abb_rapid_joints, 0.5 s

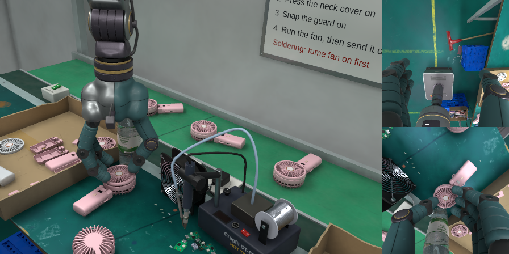R joints 75 32 1 118 -25 13 -97, 184 -696 66, 0 2 -100, 69 73 1, 50, tips 0 -36 231, 37 30 233, 0 42 236, -37 30 233. L joints -27 56 -4 75 -17 58 125, 744 -122 304, 0 0 -100, 0 -100 0, 202, tips 0 120 232, 37 -117 234, 0 -117 234, -37 -117 234. Torso joints 181. Camera -464 -213 607, 57 -66 -48, -75 -67 3
T_ROB_R: MoveAbsJ [74.8,31.5,0.9,118.3,-24.9,12.8,-97.2], vmax, fine, tool0;
T_ROB_R: g_MoveTo 49.5;
T_ROB_R: Set_thumb [0.0,-35.7,230.7];
T_ROB_R: Set_index [36.8,29.6,232.9];
T_ROB_R: Set_middle [0.0,42.1,235.6];
T_ROB_R: Set_ring [-36.8,30.0,233.1];
T_ROB_L: MoveAbsJ [-27.0,56.3,-4.2,75.4,-17.4,58.0,124.9], vmax, fine, tool0;
T_ROB_L: g_MoveTo 201.7;
T_ROB_L: Set_thumb [0.0,119.6,231.8];
T_ROB_L: Set_index [36.8,-116.9,234.5];
T_ROB_L: Set_middle [0.0,-116.9,234.5];
T_ROB_L: Set_ring [-36.8,-116.9,234.5];
Set_torso [180.7];

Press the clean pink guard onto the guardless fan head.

T_ROB_R: MoveAbsJ [74.5,33.6,0.2,117.3,-25.3,11.7,-96.7], vmax, fine, tool0;
T_ROB_R: g_MoveTo 34.9;
T_ROB_R: Set_thumb [0.0,-27.4,228.2];
T_ROB_R: Set_index [36.9,29.5,233.2];
T_ROB_R: Set_middle [0.0,30.6,233.2];
T_ROB_R: Set_ring [-36.9,29.6,233.2];
T_ROB_L: MoveAbsJ [-27.1,56.5,-4.2,75.1,-17.4,58.2,125.0], vmax, fine, tool0;
